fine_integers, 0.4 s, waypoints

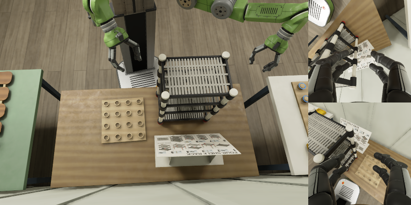R 415 -111 532, 64 27 -72, 40 -92 1, 70, tips 18 -43 147, 18 43 147, -18 42 146, -18 -43 146. L 511 499 438, 30 -36 -88, 77 63 0, 52, tips 18 34 147, 18 -34 147, -18 -34 147, -18 34 147. Base. Camera 862 -130 1266, -32 10 -94, 24 97 2
41463,-11122,53198,-27269,-5709,-11021,6961,1850,-4293,14662,1842,4268,14664,-1842,4239,14625,-1842,-4255,14629,51127,49923,43824,11483,24248,-2864,5170,1842,3407,14677,1842,-3363,14666,-1842,-3379,14665,-1842,3396,14662,0,0,0

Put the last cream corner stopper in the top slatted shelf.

done
